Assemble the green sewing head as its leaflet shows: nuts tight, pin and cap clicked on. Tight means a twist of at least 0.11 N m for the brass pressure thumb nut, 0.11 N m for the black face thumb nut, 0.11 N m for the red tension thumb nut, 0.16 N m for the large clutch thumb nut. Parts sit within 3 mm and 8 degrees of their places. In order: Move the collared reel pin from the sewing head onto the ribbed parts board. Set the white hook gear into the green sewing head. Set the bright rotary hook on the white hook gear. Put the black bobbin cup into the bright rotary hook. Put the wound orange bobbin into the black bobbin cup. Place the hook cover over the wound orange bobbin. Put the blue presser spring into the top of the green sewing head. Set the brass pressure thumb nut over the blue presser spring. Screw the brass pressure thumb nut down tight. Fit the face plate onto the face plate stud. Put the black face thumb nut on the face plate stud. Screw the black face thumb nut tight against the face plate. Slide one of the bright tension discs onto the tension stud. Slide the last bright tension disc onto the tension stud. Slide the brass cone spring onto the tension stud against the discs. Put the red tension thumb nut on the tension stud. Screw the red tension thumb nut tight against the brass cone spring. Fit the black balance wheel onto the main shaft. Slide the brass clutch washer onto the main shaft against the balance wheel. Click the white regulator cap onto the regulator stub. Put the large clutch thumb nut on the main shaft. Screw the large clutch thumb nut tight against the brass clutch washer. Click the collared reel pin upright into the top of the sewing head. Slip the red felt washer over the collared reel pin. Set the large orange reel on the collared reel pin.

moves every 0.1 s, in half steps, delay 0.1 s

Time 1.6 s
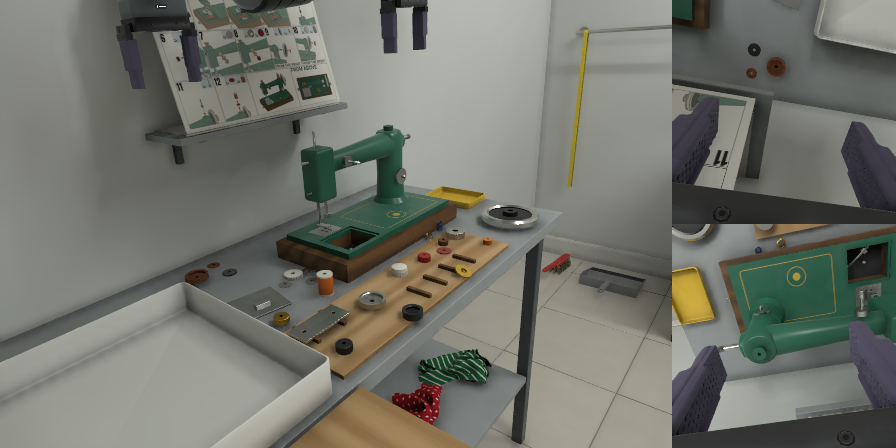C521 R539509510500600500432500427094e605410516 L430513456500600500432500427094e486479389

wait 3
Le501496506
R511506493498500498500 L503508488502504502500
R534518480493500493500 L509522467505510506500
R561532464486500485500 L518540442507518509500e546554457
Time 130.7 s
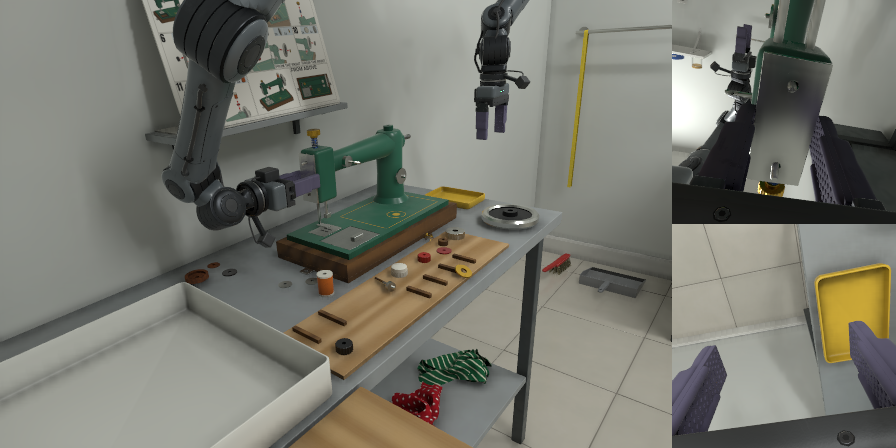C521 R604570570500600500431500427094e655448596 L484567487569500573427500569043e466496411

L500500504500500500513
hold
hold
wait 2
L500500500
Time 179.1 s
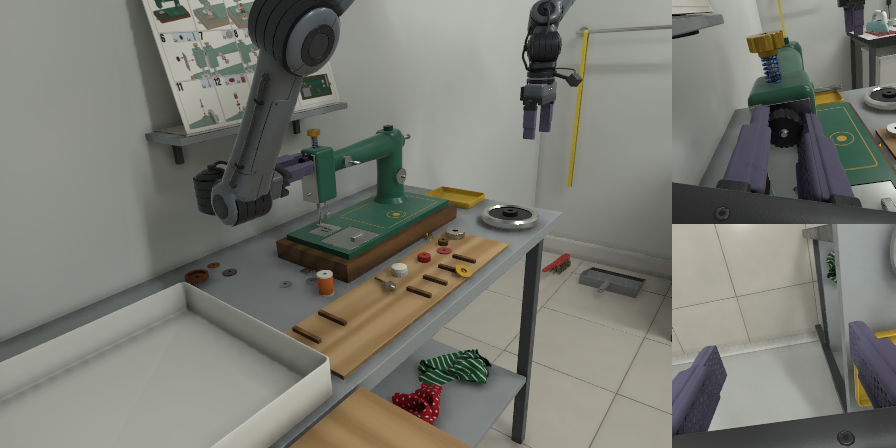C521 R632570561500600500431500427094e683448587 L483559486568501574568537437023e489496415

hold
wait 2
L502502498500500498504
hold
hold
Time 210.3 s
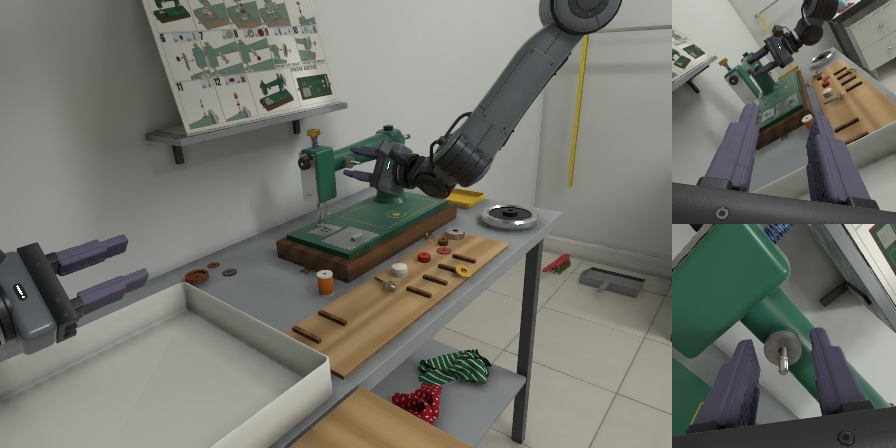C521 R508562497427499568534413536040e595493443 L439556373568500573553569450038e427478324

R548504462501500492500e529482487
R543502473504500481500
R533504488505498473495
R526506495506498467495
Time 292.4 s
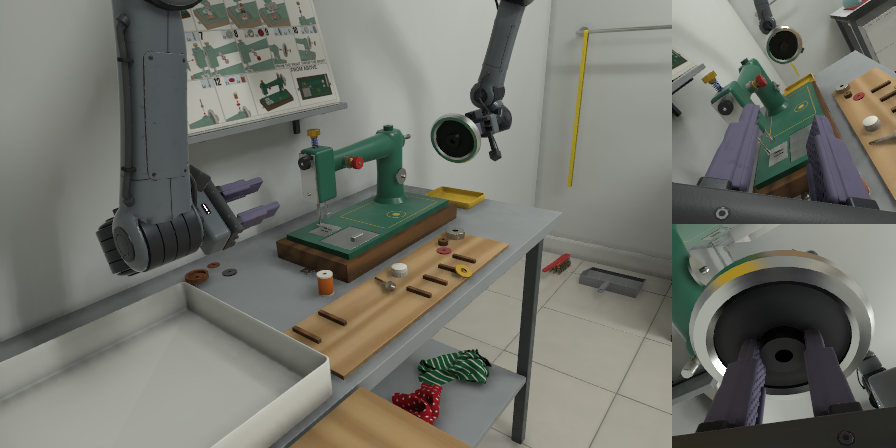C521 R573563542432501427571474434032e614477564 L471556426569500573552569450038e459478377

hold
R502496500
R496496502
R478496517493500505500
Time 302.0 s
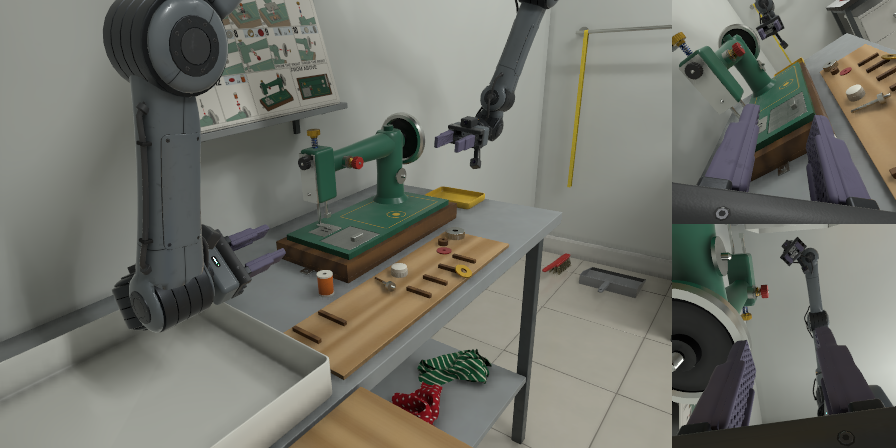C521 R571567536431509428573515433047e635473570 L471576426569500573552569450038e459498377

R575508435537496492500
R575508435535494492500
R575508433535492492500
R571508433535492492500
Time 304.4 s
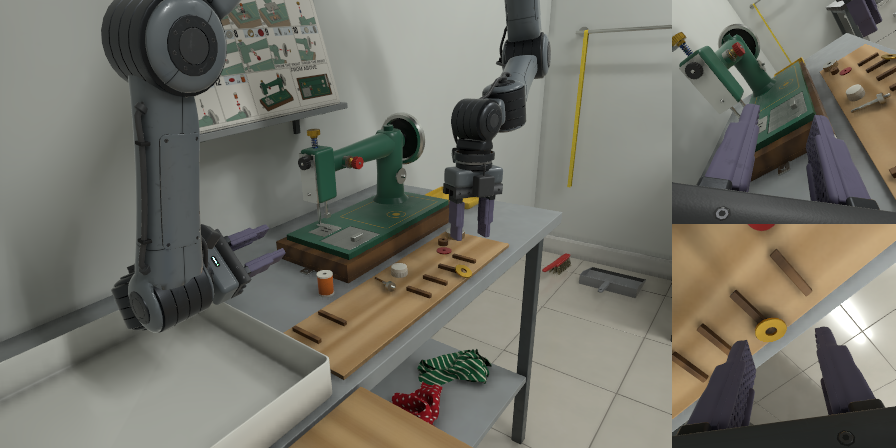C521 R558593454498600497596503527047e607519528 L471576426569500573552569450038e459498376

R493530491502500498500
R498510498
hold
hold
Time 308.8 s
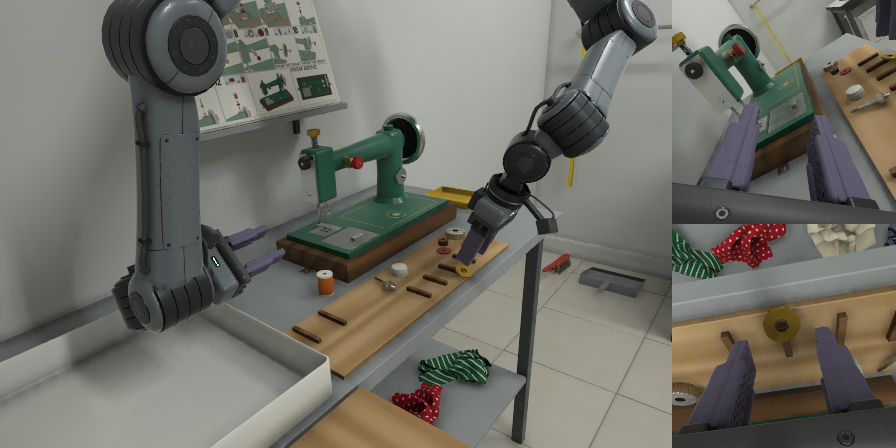C521 R558601448469590529432499427047e628507474 L471576426569500573552569450038e459498377

hold
hold
R493516507500498500500
R487530512500496498500
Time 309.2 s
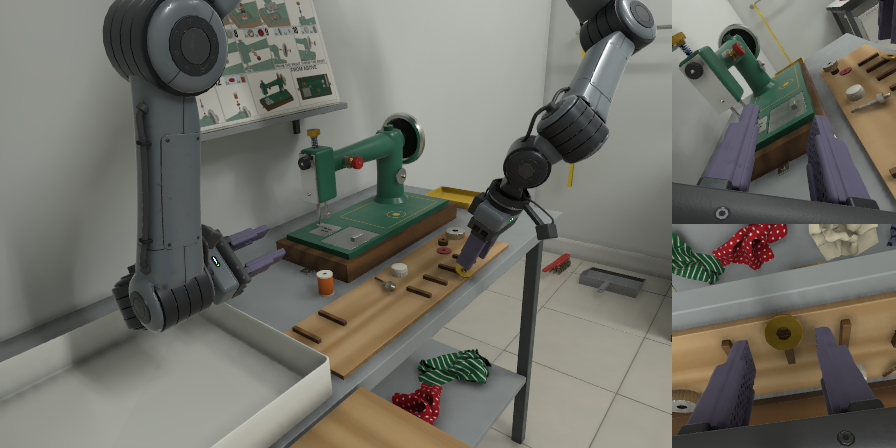C521 R558603448468590528432499426047e627507475 L471576426569500573552569450038e459498377

R487530512
R491524509
R495516505
R498510502
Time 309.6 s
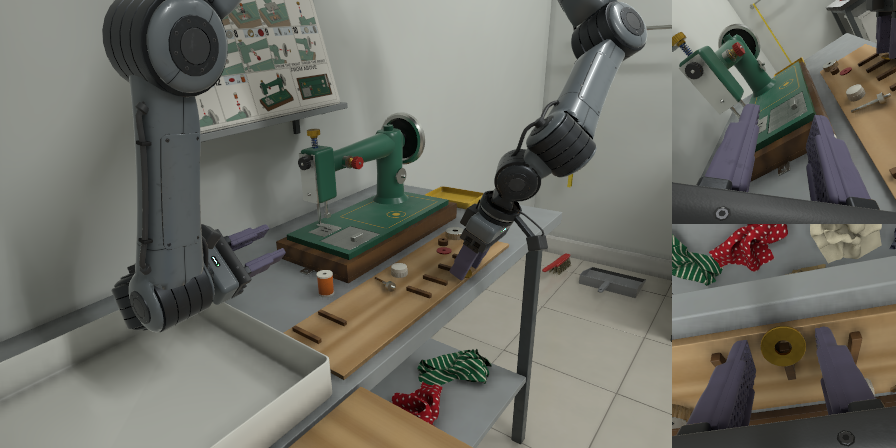C521 R556608450469591528433500426047e624509475 L471576426569500573552569450038e459498377

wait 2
R500500500500500500494
hold
R500500500500500500494
hold
R500500500500500500494
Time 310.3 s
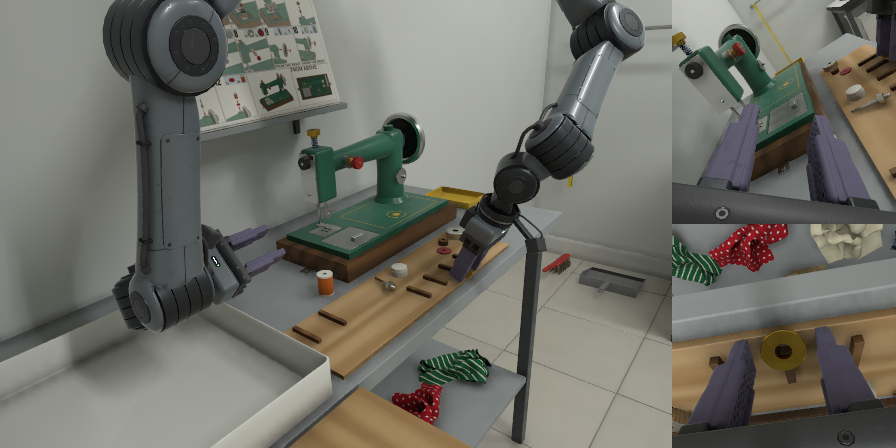C521 R555608450469591528433500426041e624509475 L471576426569500573552569450038e459498377

hold
R500500500500500500494
hold
R500500500500500500494
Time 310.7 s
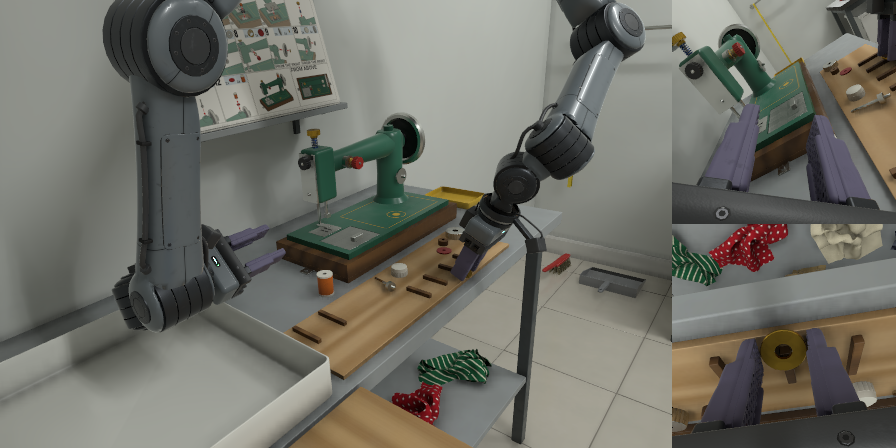C521 R555608450469591528433500426035e624509475 L471576426569500573552569450038e459498377

hold
R500496500500500500494
R500474502
R503448506498498500494
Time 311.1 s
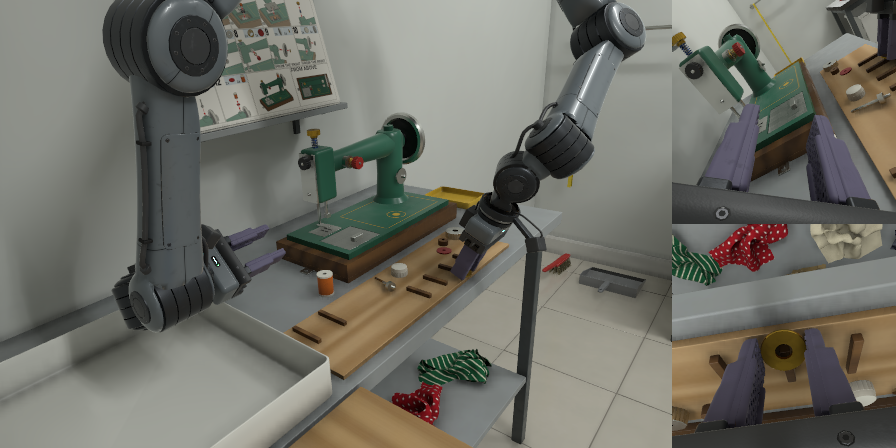C521 R555606451469591528433500426033e625509475 L471576426569500573552569450038e459498377

R510440515496494504500
R518444530493492509500
R528444551488486514500e577482604
R538442566482480518500e586470645
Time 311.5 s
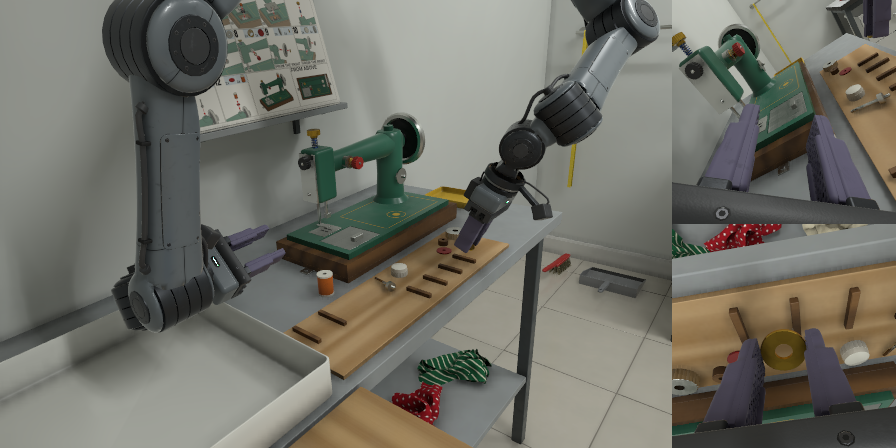C521 R558595455464591522437493422033e634506482 L471576425569500573552569450038e459498376

R543440575481480522500e580452662
R541438574481480524500
R539438572481478522500
R537440576481478522500
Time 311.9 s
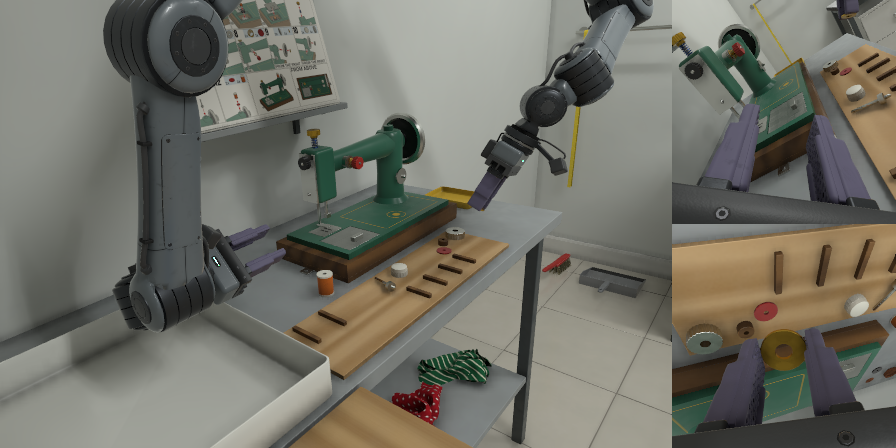C521 R568579473446584499455471416033e653492524 L471576426569500573552569450038e459498377

R532444583481480524500
R525450588481480524500
R515462589481480522500
R505472590481478524500
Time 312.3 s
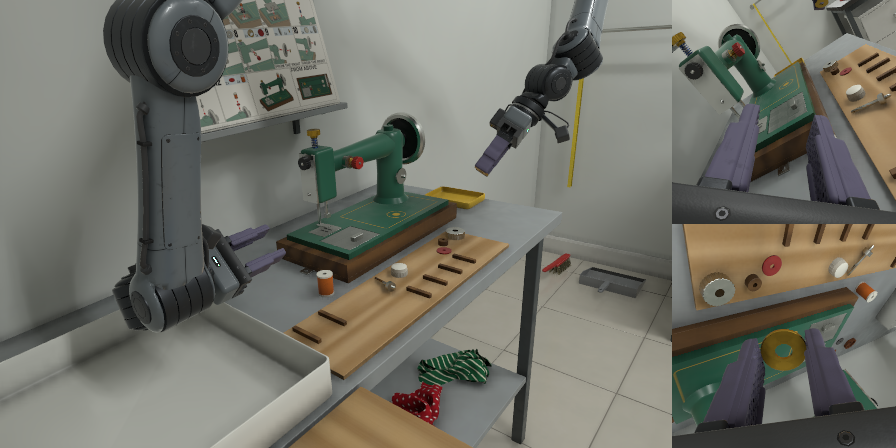C521 R574568492434572479475452416033e653469554 L471576426569500573553569450038e459498377

R493480591481478526500
R487486594481480524500
R479492597481480524500
R476496600483482526500
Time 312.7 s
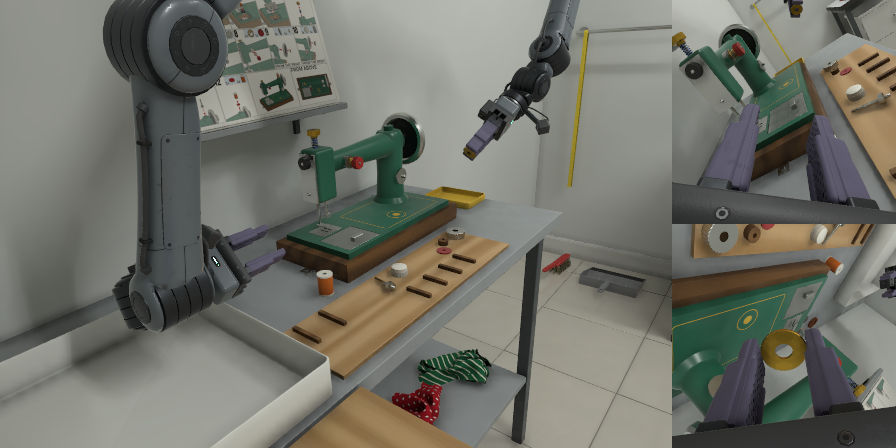C521 R571565513427554458499438422033e649458564 L471576426569500573552569450038e459498377

R474498600483482526500
R474498600483482526500
R474496602483482526500
R476494602483484524500
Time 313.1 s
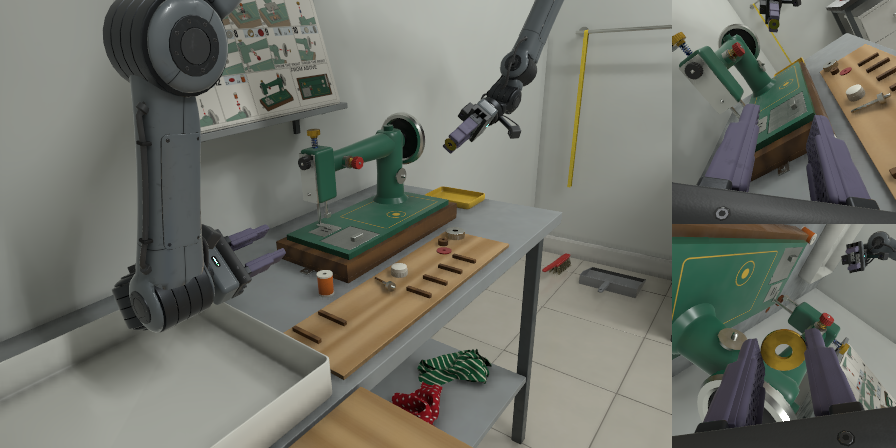C521 R566564536425532442522430432033e645464566 L471576426569500573552569450038e459498377

R476494602481484526500
R476496600481484526500
R475496592483486526500
R477494581485486524500
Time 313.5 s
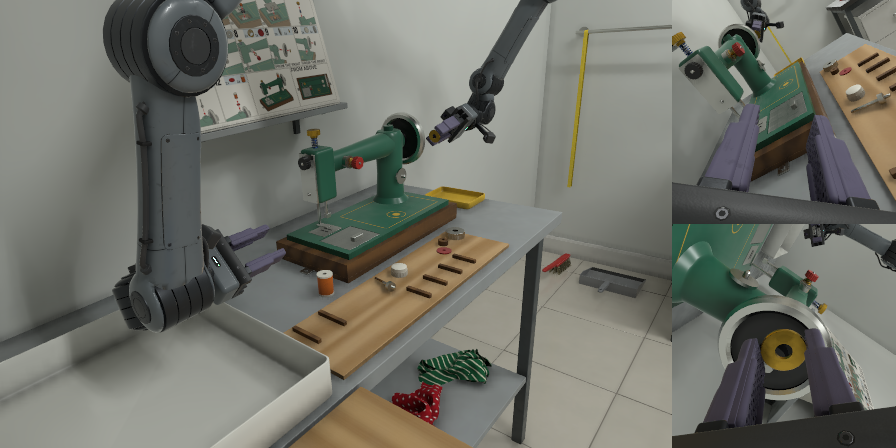C521 R561563558428509431543428446033e629478571 L471576426569500573552569450038e459498377

R476496549490490517500
R471498513497494508500
R483502494498498502500
hold
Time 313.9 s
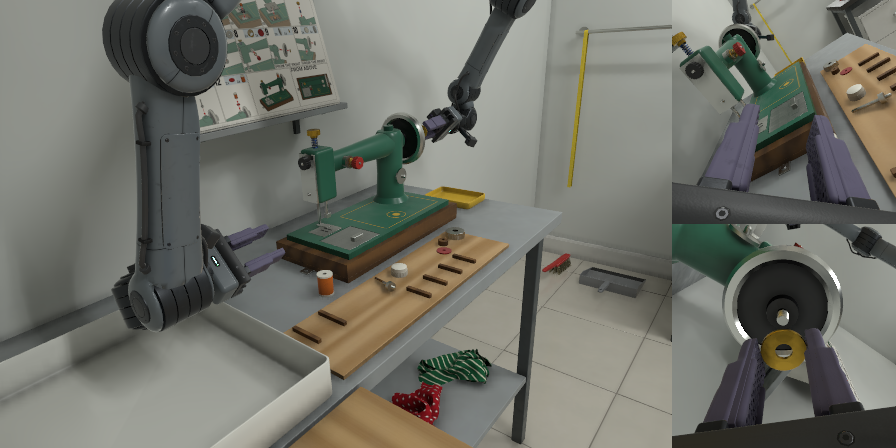C521 R555562564432500427552429452033e617482574 L471576426569500573552569450038e459498377

hold
hold
hold
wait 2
R500502498
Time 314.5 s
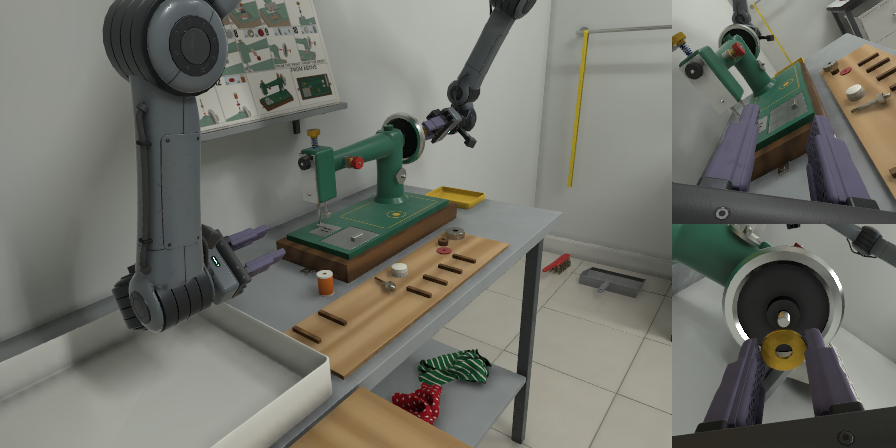C521 R555562564431500427552429452033e617483574 L471576426569500573552569450038e459498377

hold
hold
hold
R486498484
R472498469
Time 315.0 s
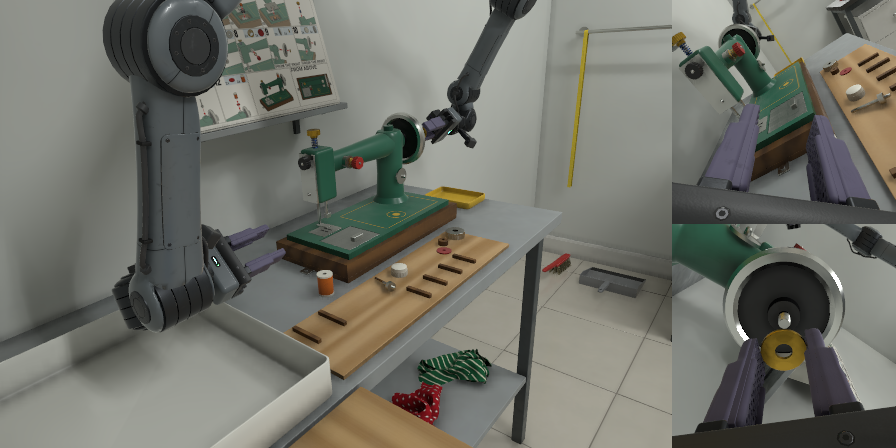C521 R555563563431500427552429452033e617483574 L471576426569500573552569450038e459498377

R470500467500498500500
R473500473
R477500479
R482500480
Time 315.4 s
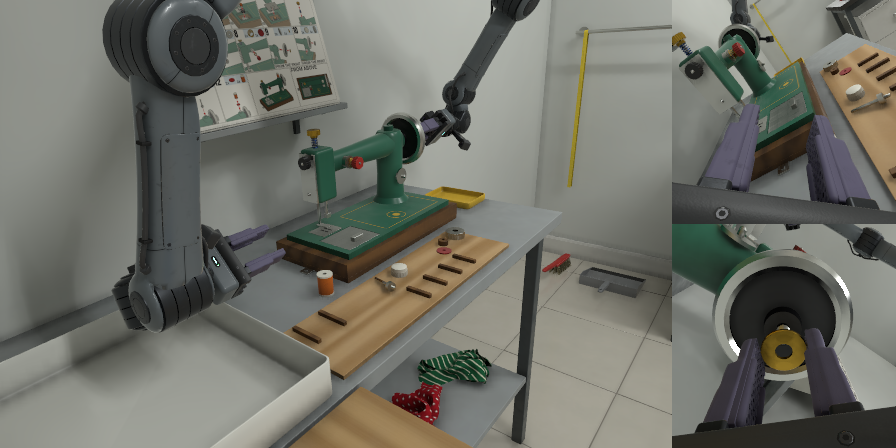C521 R548562557432500427552429452033e618484573 L471576426569500573552569450038e459498377

R486500484
R488498487
hold
hold
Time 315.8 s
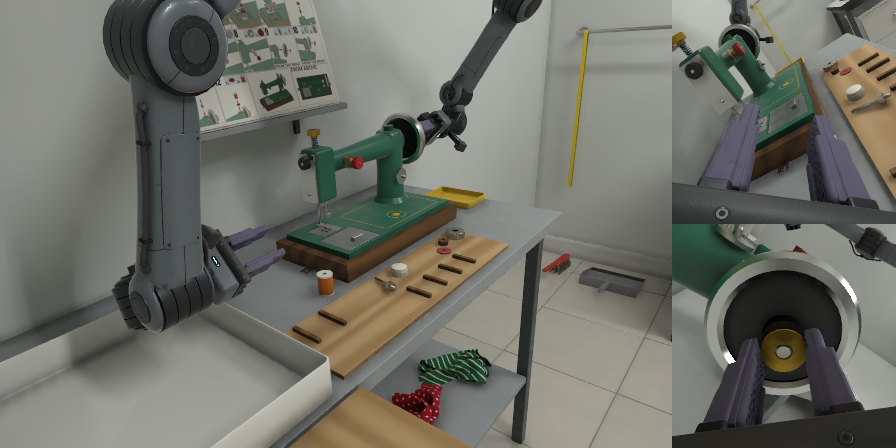C521 R546562553432500427552430452033e619485572 L471576426569500573552569450038e459498377

R500500500
hold
R502500500
R509500509
R520500520
R528500529
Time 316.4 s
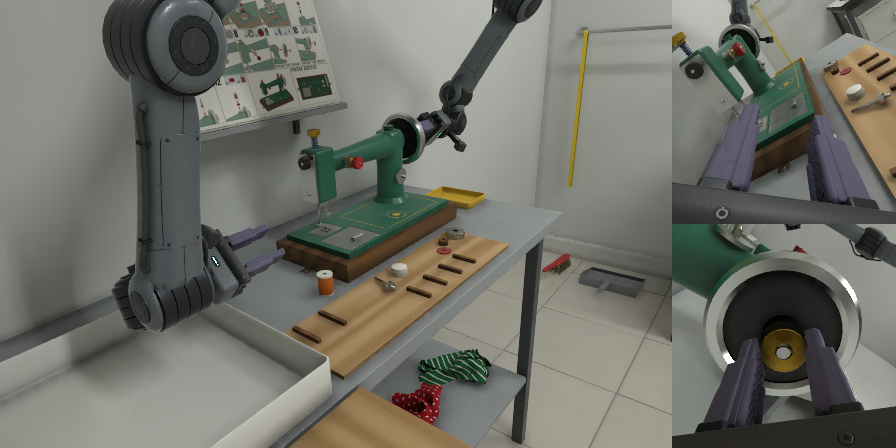C521 R547562555432499427552429452033e618484573 L471576426569500573552569450038e459498377

R530500535
R535500538
R537500538
R523500525
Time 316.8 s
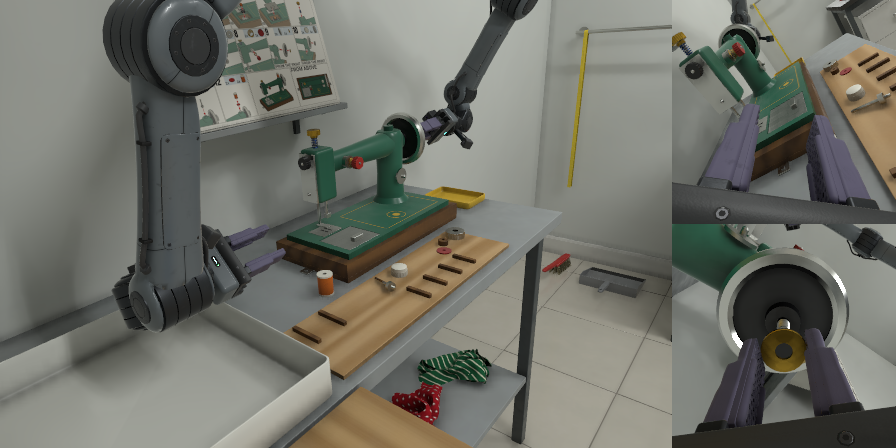C521 R554562563432500427552429452033e616482575 L471576426569500573552569450038e459498377

hold
hold
R500500498
R498500498
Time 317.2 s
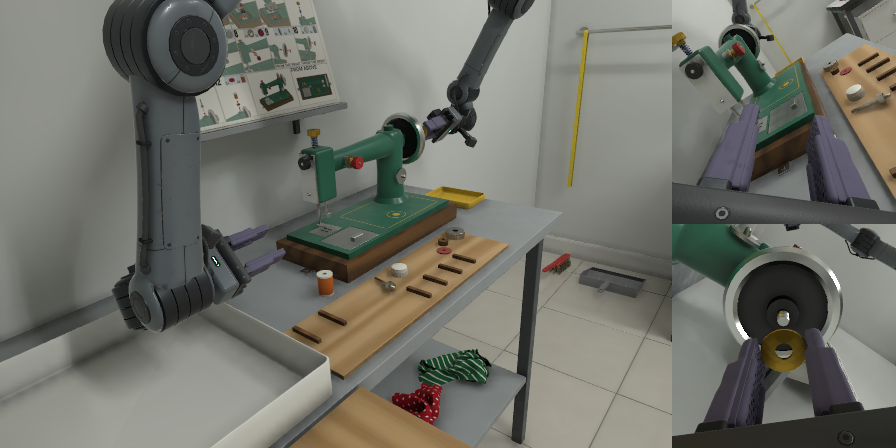C521 R556562564432500427552430452033e616482575 L471576426569500573552569450038e459498377

R484500484
R468498470
R465498464
R468500468500502500500
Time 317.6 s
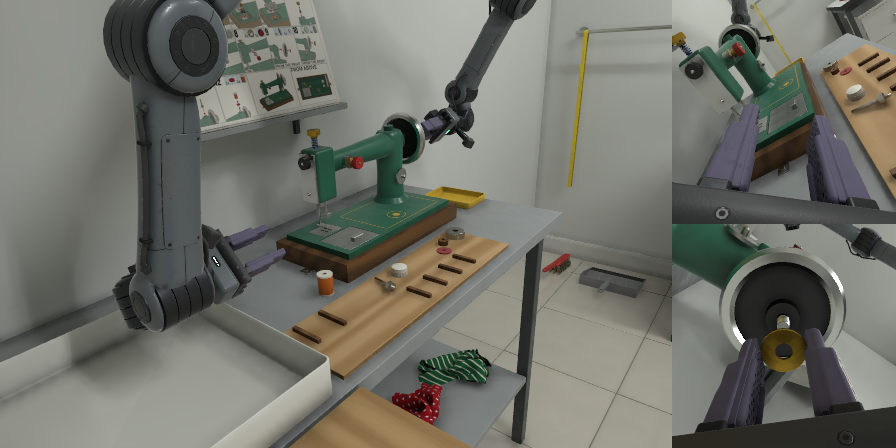C521 R551562560432499427552430452033e617483574 L471576426569500573552569450038e459498377

R473500473
R479500476
R484500482
R486500488
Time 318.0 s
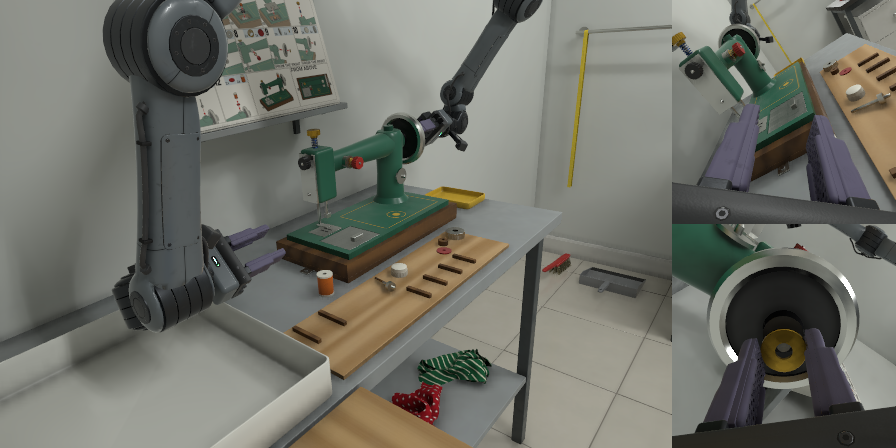C521 R546562554432500427552430452033e619485572 L471576426569500573552569450038e459498377

hold
hold
hold
hold
hold
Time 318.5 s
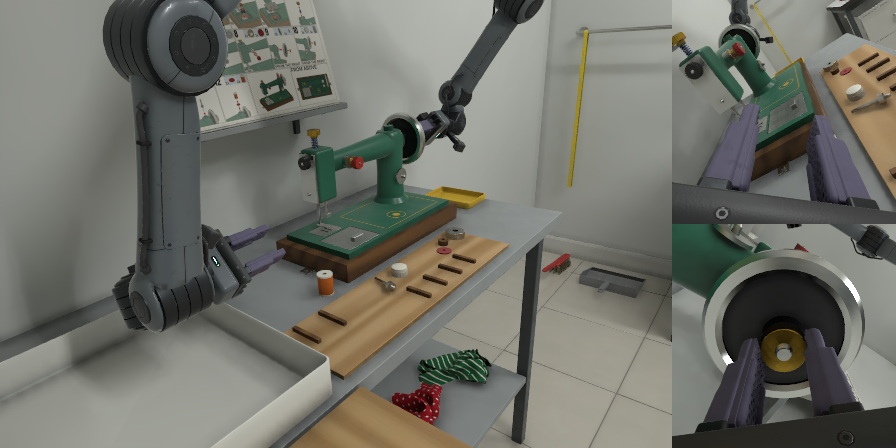C521 R545562553431500427552430452033e619485572 L471576426569500573552569450038e459498377

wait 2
R493498495
R489498489
R491498491500500500500
R496500497
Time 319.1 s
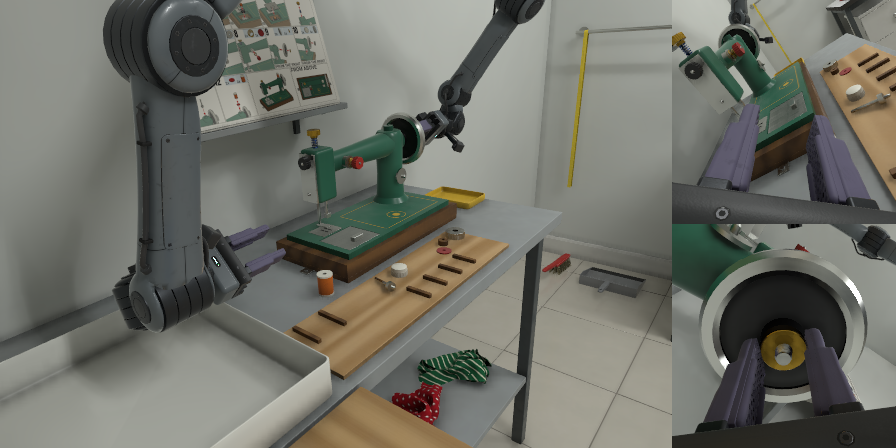C521 R543562551432500427552430451032e619485571 L471576426569500573552569450038e459498377

hold
hold
R500500500500500500514
hold
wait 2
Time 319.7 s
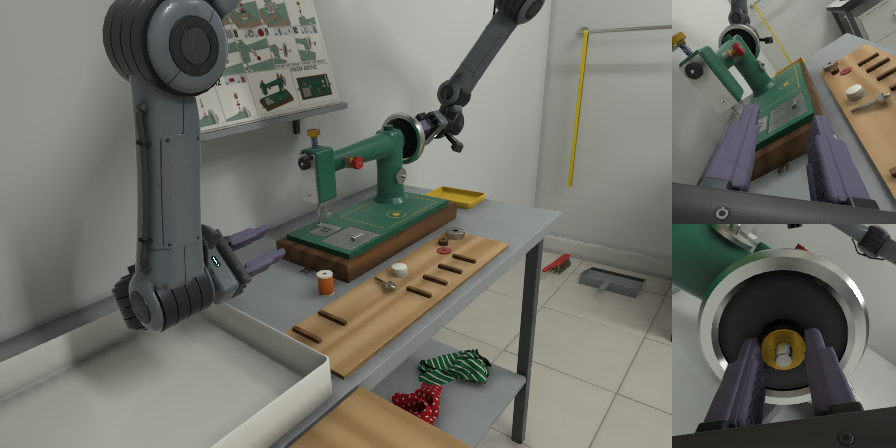C521 R543562551432500427552430452041e619486571 L471576426569500573552569450038e459498377

R502500504
R520500520
R542504531
R559522507
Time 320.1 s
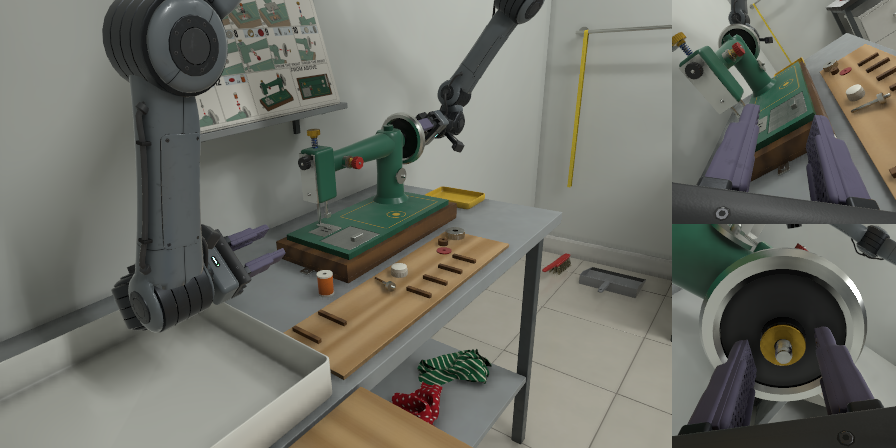C521 R546562554432500427552430451046e619484572 L471576426569500573552569450038e459498377

R567540470
R570548443
R567548438
R558544445
